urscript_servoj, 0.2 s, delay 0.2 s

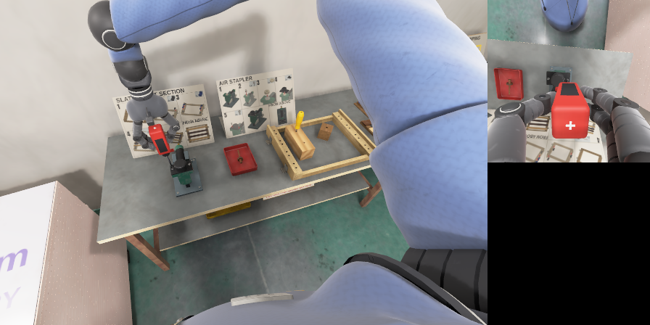R joints 108 11 -110 100 -69 14 87, 716 98 322, 0 2 -100, -4 100 2, 36, tips 0 -30 176, 15 28 178, -15 29 178. Torso joints 843. Base. Head -17 51. Camera 130 -25 853, 60 -18 -78, -29 -96 0
servoj([1.8854, 0.1907, -1.9255, 1.7497, -1.2050, 0.2479, 1.5145])
rq_move(196)
set_thumb([0.000, -0.030, 0.176])
set_index([0.015, 0.028, 0.178])
set_middle([-0.015, 0.029, 0.178])
set_torso([0.843])
set_base([0.000, 0.000, 0.0000])
set_head([-0.2912, 0.8879])

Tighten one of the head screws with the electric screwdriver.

servoj([1.9036, 0.1971, -1.9169, 1.7572, -1.2132, 0.2663, 1.4565])
rq_move(220)
set_thumb([0.000, -0.004, 0.167])
set_index([0.015, 0.006, 0.171])
set_middle([-0.015, 0.007, 0.171])
